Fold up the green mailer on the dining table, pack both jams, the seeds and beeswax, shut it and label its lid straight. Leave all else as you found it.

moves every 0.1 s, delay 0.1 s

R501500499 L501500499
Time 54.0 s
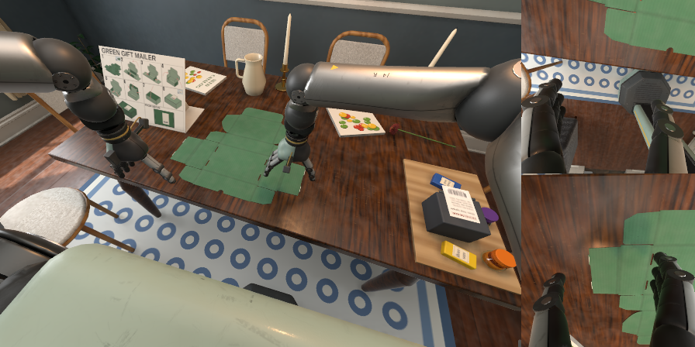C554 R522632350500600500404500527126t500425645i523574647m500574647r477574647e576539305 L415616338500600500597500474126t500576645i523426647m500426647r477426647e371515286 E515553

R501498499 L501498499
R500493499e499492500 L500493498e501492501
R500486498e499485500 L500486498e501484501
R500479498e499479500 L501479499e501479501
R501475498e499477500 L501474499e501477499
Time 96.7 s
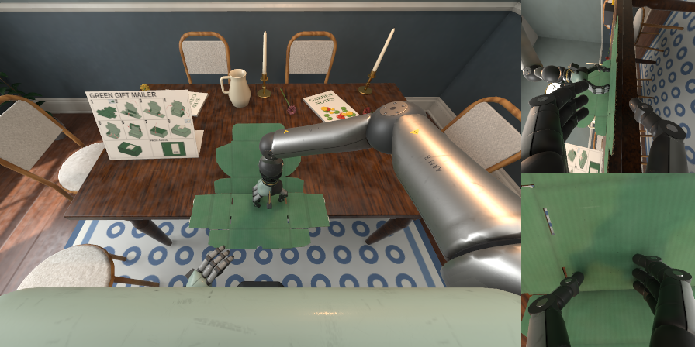C555 R507682345501600500400501499072t500454645i523544647m500544647r477546647e562569324 L467683290571500571500600500058t500539645i523464646m500464646r477464647e380617233 E500555

Rr500495501 L506503504
L506502506t500503500
Ri500511501 L507502508
L510501511
Rm500508500r500494500 L512500512
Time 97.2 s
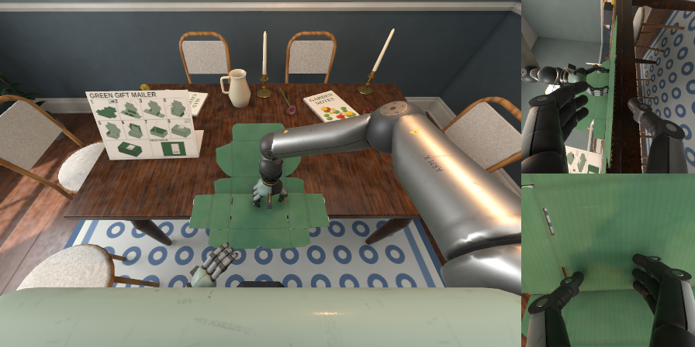C555 R507682345501600500400501498072t500454645i523543647m500544647r477546647e562569324 L470684293571500571500600500060t500539645i523463646m500462646r477462647e382619234 E500555

L513500514e503504511
L513499514500500501500e503503512
Ri500512500 L510491511500501501500
Rr500494500 L505482507498501502500
Rr500494500 L501474507495503505500
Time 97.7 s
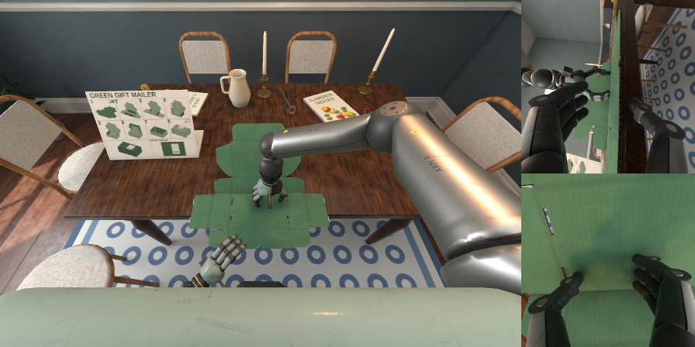C555 R506682345501600500400501498075t500454645i523543646m500546646r477545646e562569324 L476682300571500570500600500060t500540645i523463646m500462646r477462647e383621239 E500555

Ri500513501m500505501 L501469510493506508500
Rm500504501r500493501 L501471513494508510500
L501475515495509511500t500495500
Rm500503501 L501480516497510511500t500493500
R502513497 L502484518499511512500t500491500
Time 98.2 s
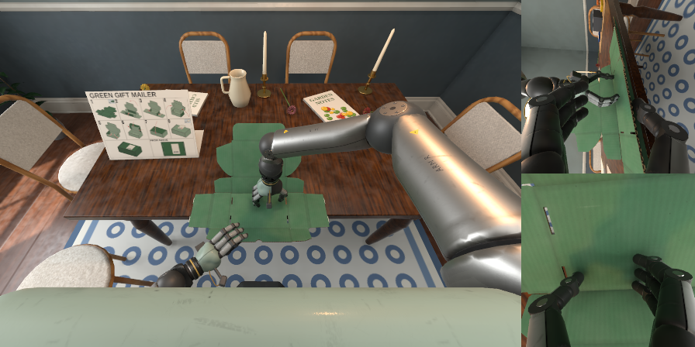C555 R507682345501600500400501499075t500454645i523544646m500547646r477544646e562569324 L477669305576519562484598489066t500546645i523463646m500462646r477462647e369605247 E500555

Rm500502501 L502488518501511512500t500490500
Rm500501501 L501490517501511511500t500489500
L501493517502511511500t500488499
Rm500500501 L501496517504512510500t500488499
Rr500495500 L500499516506513510500
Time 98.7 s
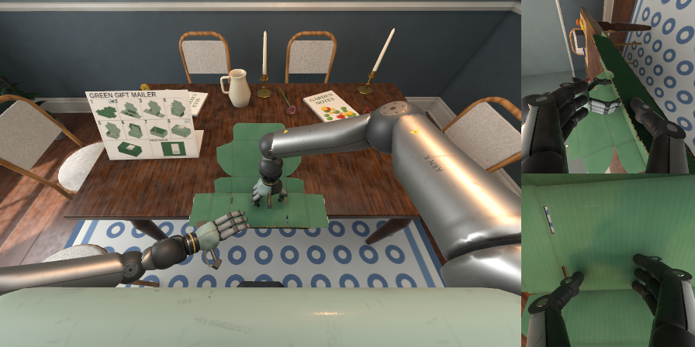C555 R506682345501600500400501499075t500454645i523544647m500547647r477544647e562569324 L478663313581537546461592494062t500542645i523463646m500462646r477462647e363594256 E500555

Rm500500501 L500501517507515510500
Rm500499501 L500503516507515509500
Ri500513501r500496500 L500504514506513508500t500498500
Rm500498501 L499505511506512507500t500501500
Rr500497500 L498506510507512506500
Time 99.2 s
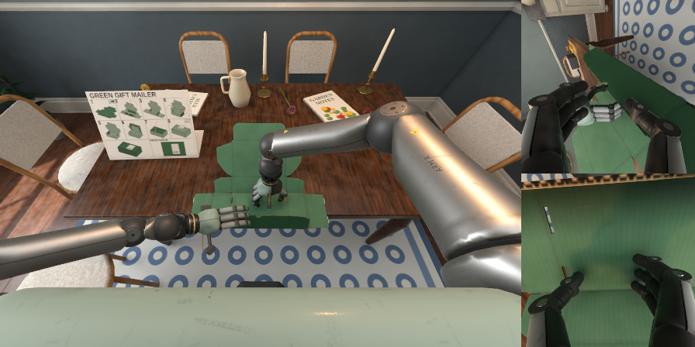C555 R506682345501600500400501499075t500454645i523544647m500547647r477543647e562569324 L478664319583547529447584515053t500532644i523463646m500462646r477462647e364590264 E500555

Ri500513500m500497501r500498500 L499505508505508504500t500504500
L500503506t500506501
Rm500496500r500499500 L500503504t500508501
Lt500509501
Rm500495501r500500501 L499501499497496499500t500510501
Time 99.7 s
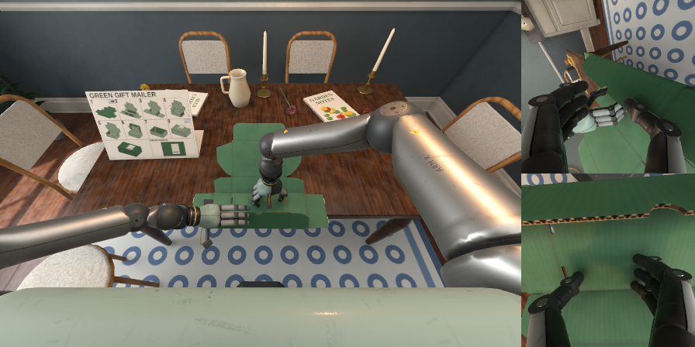C555 R506682345501600500400501499075t500454645i523544646m500547647r477542646e562569324 L478665321584550522445579526053t500533644i523463646m500462646r477462647e365590268 E500555

Rm500495501 L499498495493491498500t500511501
Ri500514501m500494501r500501501 L499496491490489497500t500510501
L500496489489489497500e495495493
Rr500502501 L500499488489489497500t500507500
Rm500493501 L500501487489490497500t500505500
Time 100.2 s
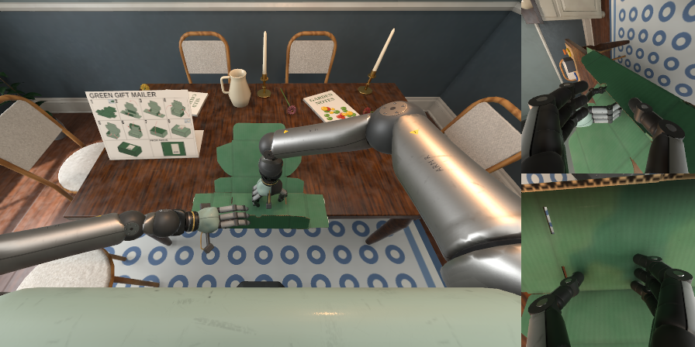C555 R506682345501600501400501499075t500454645i523544646m500547646r477542647e562569324 L477663317582551527446584507061t500541645i523463646m500462646r477462647e363589264 E500555

Rr500503501 L499504484489492498500t500503500
Rm500492501 L499506482488493498500t500501500
Rr500504500 L500505487492495499500t500499500
Rm500491500 L500503495497498500500t500496500
Rr500505500 Lt500495500
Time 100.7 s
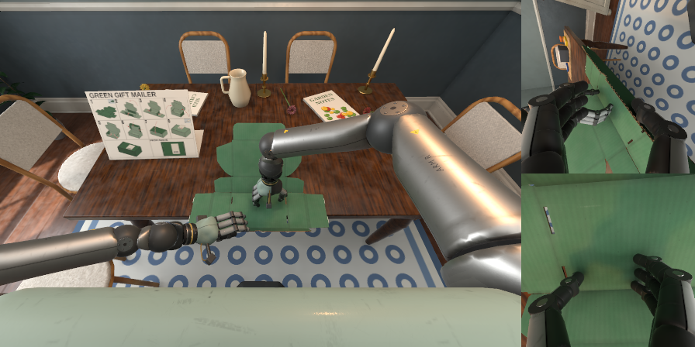C555 R506682345501600500400501499075t500454645i523544647m500547647r477542647e562569324 L477664309579553529450585483065t500545645i523463646m500462646r477462647e361588260 E500555

Rm500490500
L500501501500501500500
Rr500505500 L490506501500507501500t500497499
L477513502500514502500
L469517502500517502500t500498500
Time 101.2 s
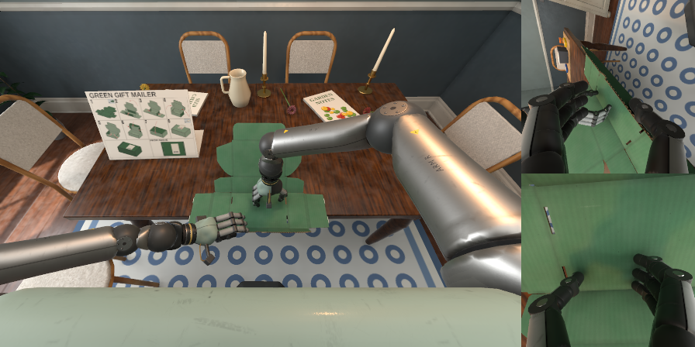C555 R506682345501600500400501499072t500454645i523545646m500544646r477543646e562569324 L475665309580554526449584484061t500541645i523463646m500462646r477462647e361587261 E500555

L469517503499518502500t500500501
L473513507499516502500t500501500
Rm500493501 L478507514500514502500
Rr500502501 L494495524500509502500
L511485535
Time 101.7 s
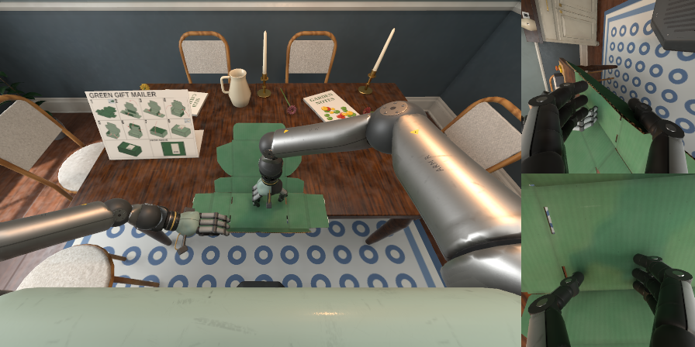C555 R507682345501600500400501499072t500454645i523545646m500544646r477546646e562569324 L460672312583556501444583500060t500540645i523463646m500462646r477462647e362584266 E500555

Rm500494501r500501501 L529484529e513504526
L542489516t500498500
L546499496
Rm500495501r500501501 L541510478
L526511479t500497500
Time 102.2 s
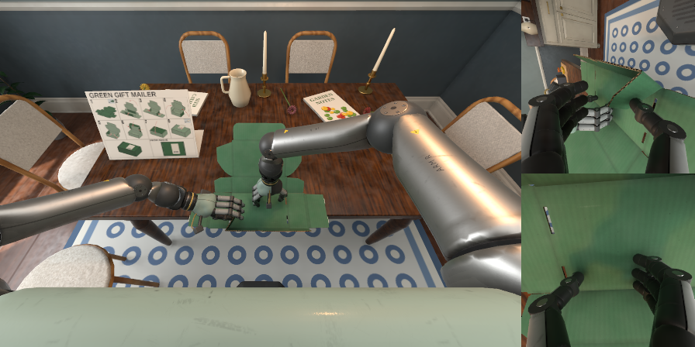C556 R506682345501600500400501499071t500454645i523544647m500543647r477546647e562568324 L475666322582557499443582502061t500541645i523463646m500462646r477462647e369588277 E500555

Rr500500501 L510506490
Ri500513500m500495500r500499500 L501503498
L499502500
Rm500496500r500499500 L489496510
Rr500499500 L474490522
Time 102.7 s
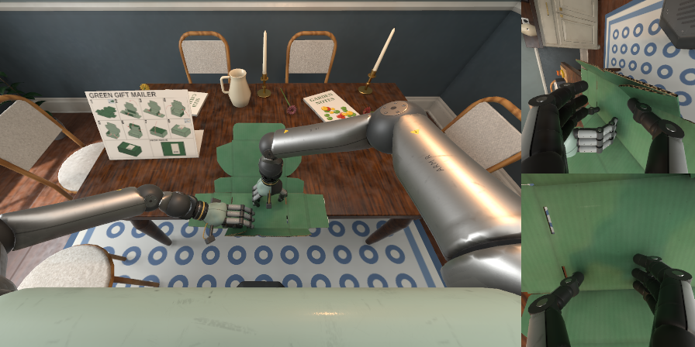C555 R506682345501600500400501499071t500454645i523544647m500543647r477546647e562568324 L481669317582557499443582502059t500538645i523463646m500462646r477462647e370592277 E500555

Rr500498500 L462493519t500501500
L457501508500501500500
Rm500497501 L461505507504504500500
L468506513510507500500t500501500
Rr500497501 L473507520513509499500
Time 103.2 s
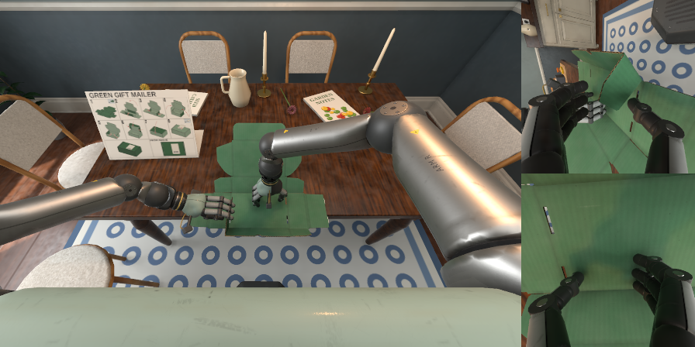C555 R507682345501600500400501499071t500454645i523544646m500543646r477546646e562569324 L462667324582557498443582505059t500539645i523463646m500462646r477462647e365584274 E500555

L474507524514510499500
Rm500498501 L477507528514510500500
L480507531514510500500e510496520
Rr500496500 L484508537514510500500
L487509542513509500500
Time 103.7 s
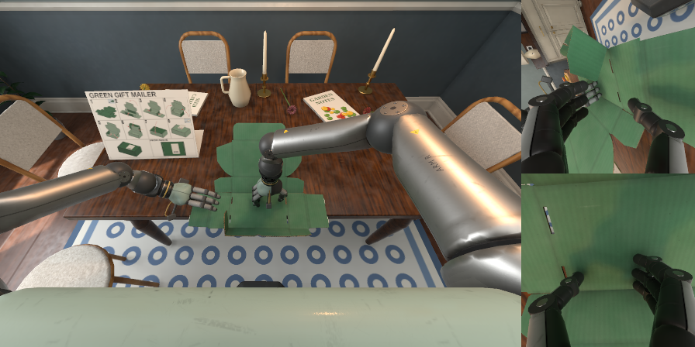C555 R507682345501600500400501499071t500454645i523544646m500543646r477546647e562568324 L448670338582557498448577537059t500539645i523463646m500462646r477462647e368583280 E500555

Rm500499501 L494510545511507500500
L503510544508505501500
L519509532
Rm500500501r500496501 L533507514
L533500493501498500500
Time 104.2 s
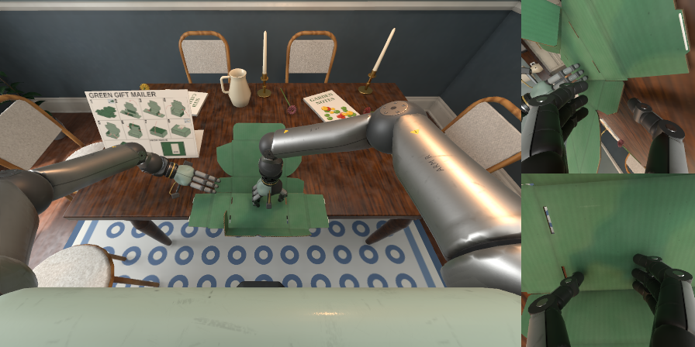C556 R506682345501600500400501499071t500454645i523544646m500543646r477545646e562568323 L447674360582557498454569556059t500539645i523463646m500462646r477462647e383586297 E500555

L525491476501497500500
Rm500500501r500495500 L522483467502495500500
Ri500513501 L524479467502493500500
Rm500501501 L518484477501495500500
hold
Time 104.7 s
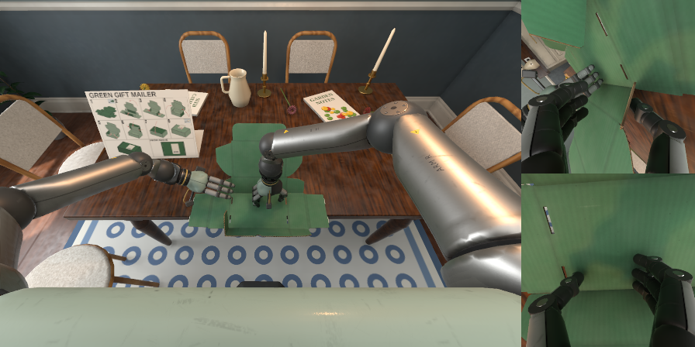C556 R507682345501600500400501499071t500454645i523544646m500543646r477544647e563568324 L463668349582558505449567554062t500541645i523463646m500462646r477462647e374587287 E500555

L502500499
Lt500497500
Rm500501501r500499501
L504501500500499500500
Rr500500501 L521500499499495500500t500497500e503503502
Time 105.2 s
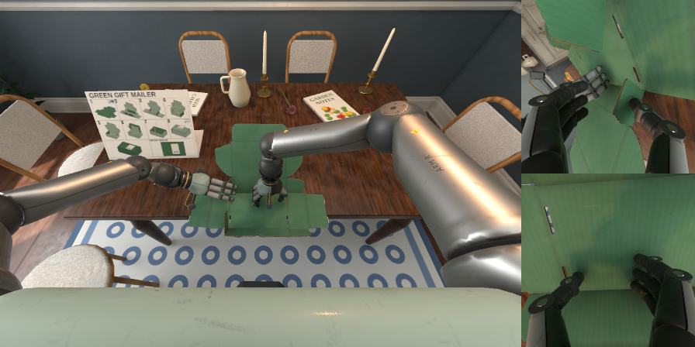C556 R507682345501600500400501499072t500454645i523545647m500544647r477542646e562568324 L464666347582557507448567553061t500541645i523463646m500462646r477462647e373587285 E500555

Ri500512501 L538500501497490499500e508510504
Rr500501501 L543507510496488499500
L537515520495488499500
Rm500501501r500502500 L522512516496492499500
Ri500511501 L508505507
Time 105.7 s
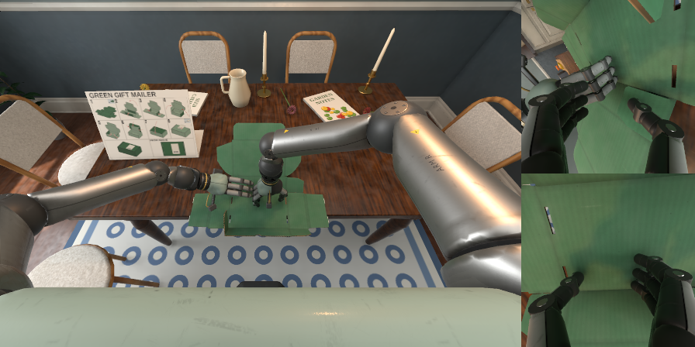C555 R507682345501600500400501499073t500454645i523546647m500544647r477542647e562568324 L481669352580557517441571540059t500538645i523463646m500462646r477462647e379594288 E500555

Ri500509500 L503503505501498500500
Ri500508500 L500501503
Ri500507500m500499500 L487494493503504501500t500501500i500501501
L472488483506510502500i500502501
Ri500507500 L458492484505512501500t500502501i500501501
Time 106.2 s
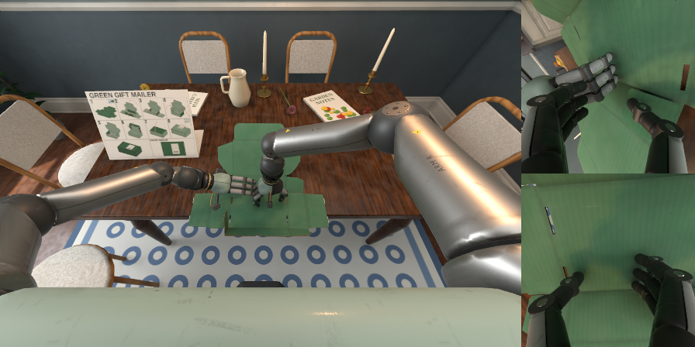C556 R507682345500600499400500500073t500454645i523546647m500544647r477543646e563569324 L480669351581557516442571540058t500538645i523462646m500462646r477462647e379593288 E500555

L452500491502511500500t500502500
Rr500502501 L452500491497507498500
Ri500507501 L455496485492502495500t500502500i500498500m500499500r500498500
Ri500507501r500504501 L459495479489499494500t500503500i500497500m500497500r500497500
L462495477488496495500
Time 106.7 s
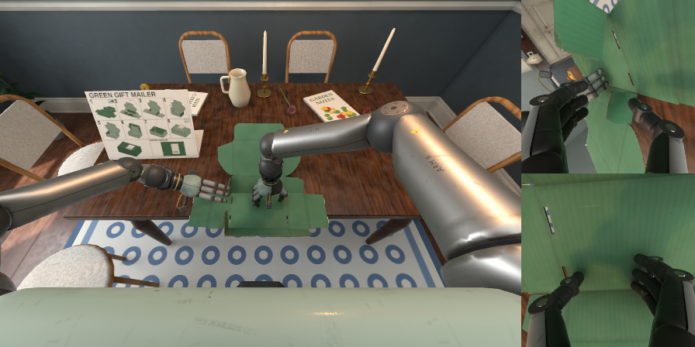C556 R507682345501600500400501499072t500454645i523546646m500544646r477542646e562568324 L456665343584554504451573548060t500540645i523462647m500462646r477462647e369585281 E500555

Ri500506501 L466498475489492497500
Rm500502501r500505501 L469501472489488499500e480483468
L472503471490486500500e481481466
Ri500506502r500506501 L474504472491486500500e484483465
L474505471490485501500
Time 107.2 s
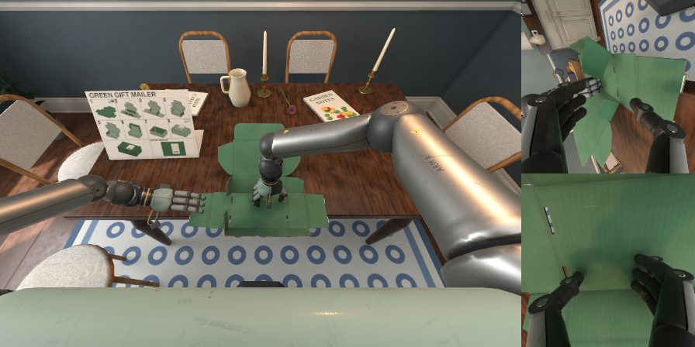C555 R507682345501600501400501500072t500454645i523546646m500544646r477542646e563568324 L437664329586551508449583523065t500542645i523460647m500459646r477460646e359577265 E500555

Ri500505502 L475505473490485501500
Rm500502501r500507500 L474506473491485500500
L474508473491485500500
Ri500504501 L477514476492486500500
Rm500503501 L482522482494488499500
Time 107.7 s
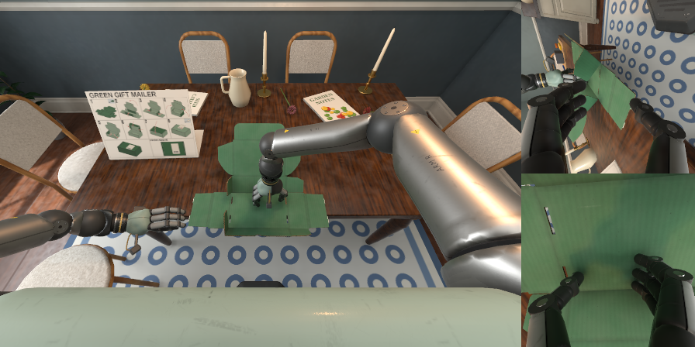C555 R507682345501600500400501500072t500454645i523546647m500544647r477544647e563568324 L422667314581555522446584492065t500542645i523460647m500459646r477460646e353567249 E500555

L487532490497490498500
L492541497499493498500
Rr500501501 L497548501500495497500
Ri500504502m500504501 L500552503501496497500
Rr500500501 L505551504502497498500
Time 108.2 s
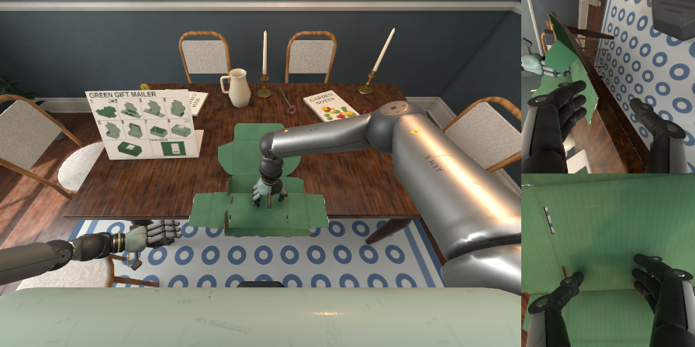C555 R507682345501600500400501500072t500454645i523545646m500543646r477547646e563568324 L415685309578553532451585479065t500542645i523460647m500459646r477460646e355576250 E500555

L512546506502498498500
Rm500505501r500499500 L526528511
Ri500504501 L536512514500500500500e511515513
Rr500499500 L525503510
Rm500506501r500498500
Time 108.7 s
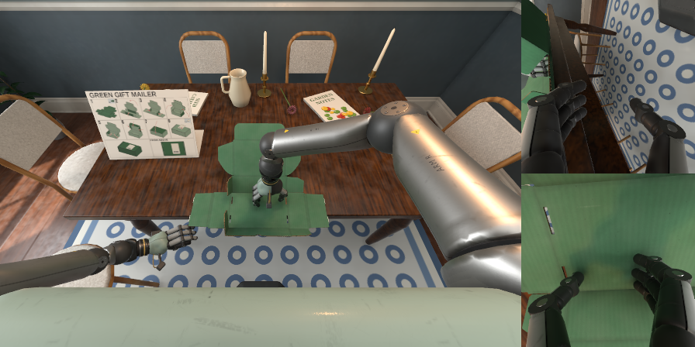C555 R507682345501600500400501500071t500454645i523545647m500543647r477547647e563568324 L425703314580549535455587480065t500542645i523460647m500459646r477460646e365596256 E500555

L501501499
Ri500503501m500506501r500497500
Rm500507501 L501497500
Rr500496500 L502479500499500503500
L504459501498501505500
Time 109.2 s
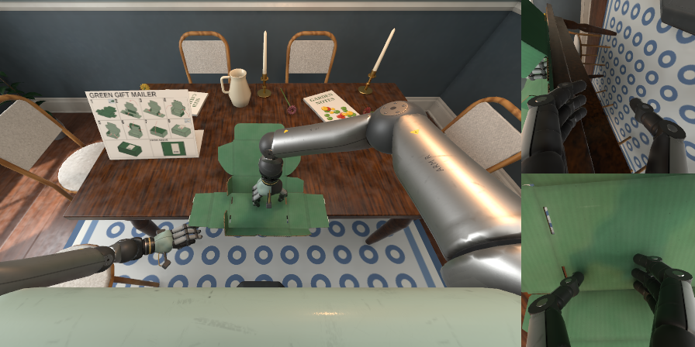C555 R507682345501600500400501499071t500454645i523545647m500543647r477546647e563569324 L427703315579550535455587480065t500542645i523460647m500459646r477460646e365596257 E500555

Rm500508501 L505453501497504507500r500499500
Rr500497501 L507454502497508508500
Rm500508501 L509459505498512508500
Rm500509501r500497501 L512462510498515507500
Rr500497500 L516467515498516504500
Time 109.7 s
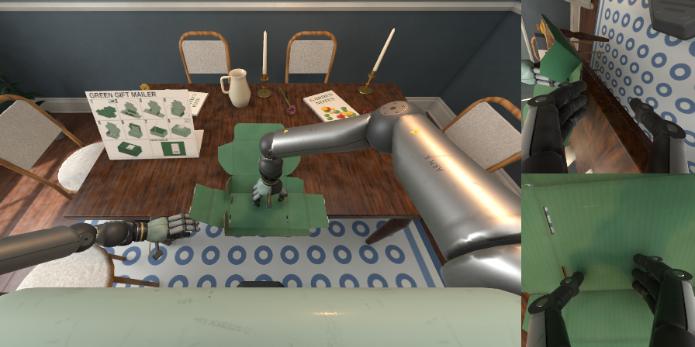C555 R507682345501600500400501500071t500454645i523545646m500543647r477545647e562569324 L431680316575561525442579481065t500542645i523460647m500460646r477460646e356576255 E500555

L521470523499517502500
Rm500510500 L525476529499517501500
L528480535500515500500m500498500
Rr500497500 L532485533499509500500e518509540
L536489528499505501500
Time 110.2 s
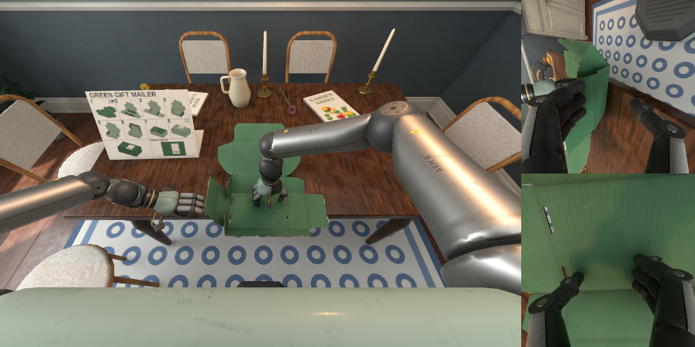C555 R507682345501600500400501499071t500454645i523545646m500543646r477545646e563568324 L442665328576565502435576499065t500542645i523460647m500459646r477459646e360577268 E500555

Rm500510501 L529498518500502506500
Ri500502502 L521506510500500511500
Rm500510501 L519510504501500512500
L525513501501500510500
Rr500497501 L535515500
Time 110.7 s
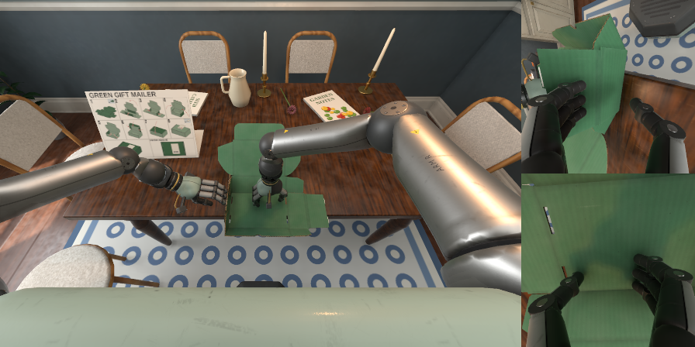C556 R507682345501600500400501499072t500454645i523545646m500544646r477544646e562568324 L456664336568574499426568501065t500542645i523460647m500459646r477459646e368580282 E500555

L538513499
L508505499500500501500m500500501
Rm500510500 L474496500i500498500r500498501
Rr500498500 L454496501m500501500
Ri500501501 L451498501e484484485
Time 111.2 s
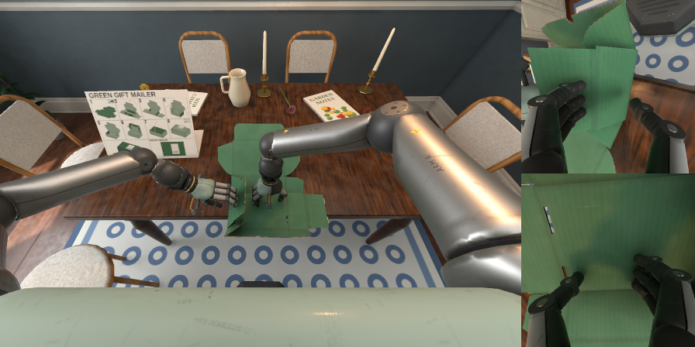C556 R506682345501600500400501499073t500454645i523545647m500545647r477544647e562568324 L461667336564577499423564501066t500542645i523460647m500458647r477459647e370583285 E500555

Rr500499500 L455493501r500501500e485482486
Rm500504500 L461485501
Rm500503501 L466474501
Rm500502501r500500501 L471469501
Rm500501501 L483479500
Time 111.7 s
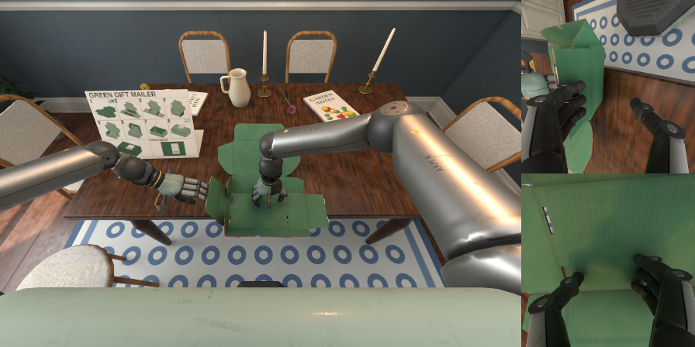C556 R506682345501600500400501500077t500454645i523544646m500549646r477543646e563568324 L438660337564577500423564501065t500542645i523459647m500460647r477459647e362573276 E500555

Rm500500501r500501501
Rm500499501
Rm500498501
Ri500503502r500502501
Rm500497501
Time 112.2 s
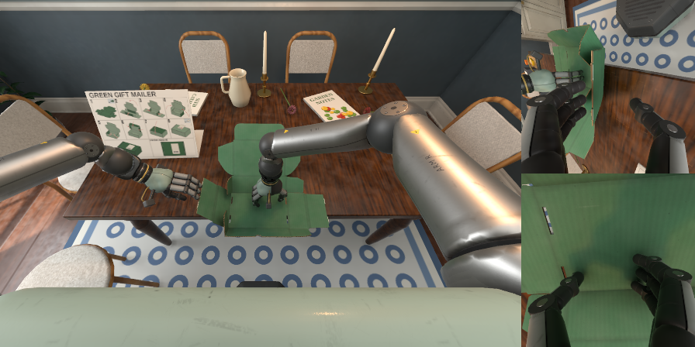C556 R506682345501600500400501500077t500454645i523544646m500549647r477542647e563568324 L433654337564577499423564501065t500542645i523459647m500460647r477459647e361570274 E500555

R503510497500500496500m500496500r500503500 L502496500500500502500t500498500i500503500m500502500r500503500
R502506498500500497500m500495500 L504487499500500506500t500493500m500503500
R501501498500500498500m500494500r500504500 L505481498500500509500t500499500i500501500m500501500r500501500
R499496499501500499500m500497500 L506479497500500510500t500496500i500502500m500502500r500502500
R503487496t500503500i500498499m500498500r500496500 L514482497500500511500t500501500m500501500r500501500
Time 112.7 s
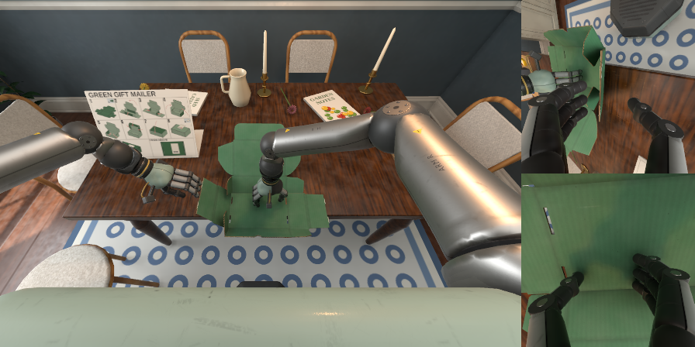C556 R506681344500600500400500500072t500454645i523545648m500544647r477545647e563568323 L435648336557582499418557501060t500539645i523461647m500461647r477461647e360568273 E500555

R512475489501500500500t500505500i500494499m500496500 L529486497500500514500
R521470484i500492499m500495500e527476499 L539489498500500517500e525497544
R524469484t500505500i500497499m500495500r500495500e527475498 L542490499500500518500e534489553
R522472484499501501500t500501500i500500499m500499500r500499500e529479495 L540492500501500517500e539482553
R520476482499501503500t500508499i500497499m500496499r500495499 L535496500501500516500e543479549
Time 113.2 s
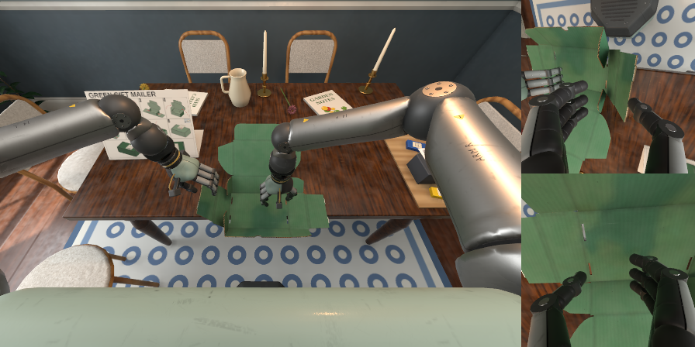C556 R514667338500600501400500500063t500459645i523539647m500539647r477540647e574559323 L452641335531595499405531500059t500539645i523462647m500462647r477462647e370564291 E500555

R521482480500500507500t500501500i500498500m500499500r500499500 L531501499500501513500e545476544
R522488477500500512500t500506500i500497500m500497500r500497500 L529506500500501511500e545477537
R523492475500500516500t500498500i500500501m500501500r500500501 L528510500501500510500e545481532
R523495475500500517500 L526513501501500508500e545485525
R522498475499499518500i500501500m500501500r500501500 L524515501500500507500e541488522
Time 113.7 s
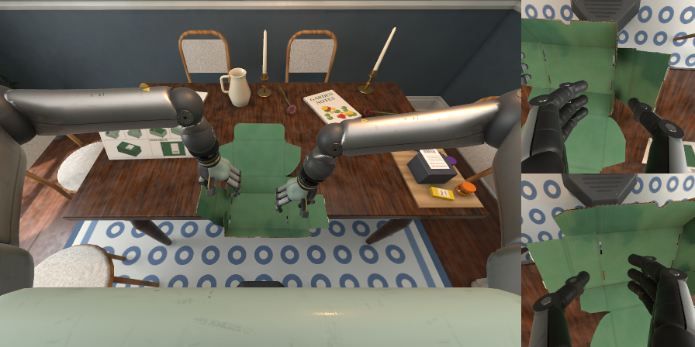C556 R525658326480598501402480501057t500462645i523538647m500537647r477538647e601555312 L468643336509600500400509501059t500539645i523462647m500462647r477462647e394553313 E500555

R521498475499499518500 L522515502500500507500e543489519
R519500475500500518500 L521517502500500506500e544496515
R517502474500500519500 L520520501500500506500e540506512
R512503476500500518500 L517524501501500504500e533513508
R505508478500500517500 L512530500501500502500e524517506
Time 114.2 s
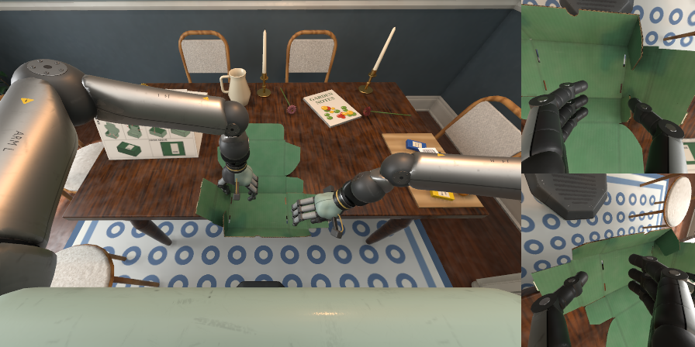C556 R535657313447585501415447500060t500460645i523538647m500538647r477538647e629560284 L479653338496600499400496501059t500539645i523462647m500462647r477462647e416550322 E500555

R499513480500500517500 L506537499500500501500
R496515481500500518500 L504541499
R496516481500500517500 L504543499
R495516482500500516500 L504540499
R494518489500500513500 L503534498
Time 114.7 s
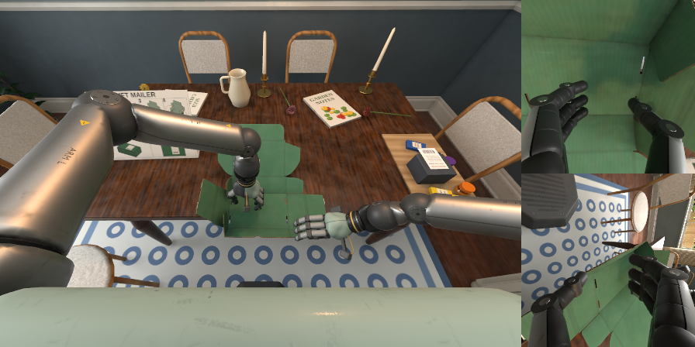C556 R534664302423564501436423500060t500460645i523538647m500538647r477538647e636567268 L483674338494600499400494501059t500539645i523462647m500462647r477462647e427563324 E500555

R493520502 L501521499
R493521510 L499513499
R492521513 L499512499
R494517510 L497513499i500499500m500499500
Li500497501r500497501
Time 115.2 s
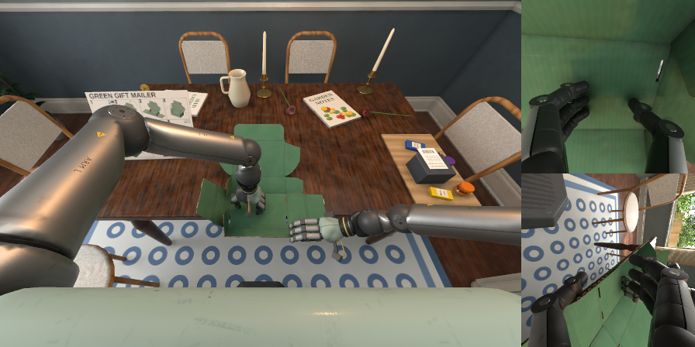C555 R530674305418557500443418500060t500460645i523538647m500538647r477538647e632575275 L484682339496600500400496501057t500539645i523465646m500464646r477465646e429570324 E500555

R499502502 L496512499m500497501r500496501
Li500496502m500496502
Lr500495502
Li500495502m500495502
Lr500494502
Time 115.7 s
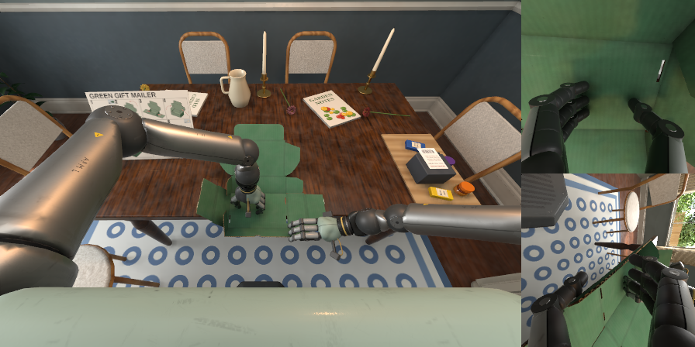C555 R530675306418557501443418500060t500460645i523538647m500538647r477538647e631576276 L484682339498600500400498502057t500539645i523464646m500464646r477464646e428570324 E500555

R499501502 Li500494502m500495502r500494502
Lm500494502r500493502
hold
Li500494502m500494502r500493502
hold
R500499503 Li500493502m500494502r500493502
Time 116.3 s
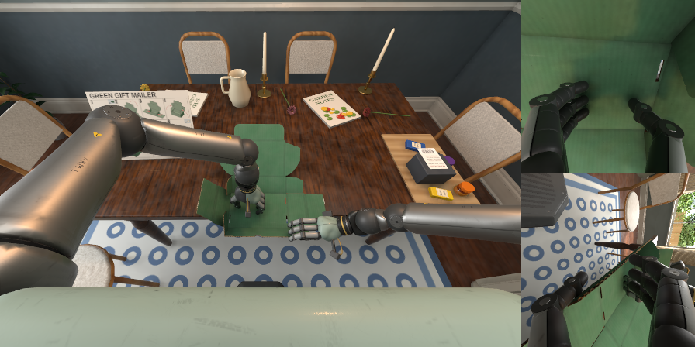C555 R530675307418558501442418500060t500460645i523538647m500538647r477538647e631576277 L484682339498600500400498502058t500539645i523463646m500463646r477463646e427570324 E500555

R500491517 L498511499i500493501r500492501
R498483532e497490512 L498510499m500493501
R487481536499500500500e492492519 Lr500492501
R476484532e488497522
R465489518t500501500e485502522
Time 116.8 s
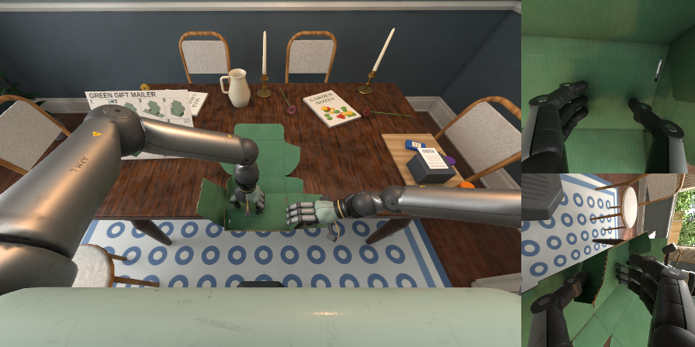C555 R527668319418557500443418501062t500459645i523538647m500538647r477538647e629573281 L484681339497600500400497502060t500539645i523462647m500462647r477462647e427570324 E500555

R459495505t500502500e484507520
R460505488e485513515
R467512478e489515508
R481510483t500502501e494510503
R494504493e498503501
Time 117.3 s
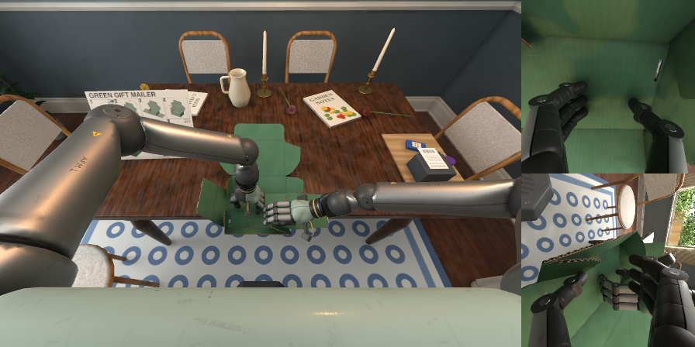C556 R508668316418558500442418501060t500460645i523538647m500538647r477538647e621579290 L484681339497600500400497502060t500539645i523462647m500462647r477462647e428570323 E500555

R500502498
R502501501t500501500
R515495512
R530490522
R540495516t500499500
